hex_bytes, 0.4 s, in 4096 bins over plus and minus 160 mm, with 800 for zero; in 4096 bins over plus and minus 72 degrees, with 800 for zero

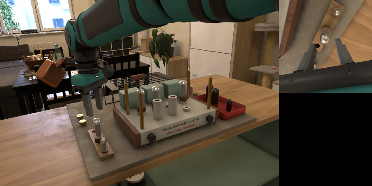R -156 255 567, 0 100 0, -41 0 -91, 42. Camera 399, -2 35 94, 100 6 0

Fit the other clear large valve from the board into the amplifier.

8058008E08008008009EC
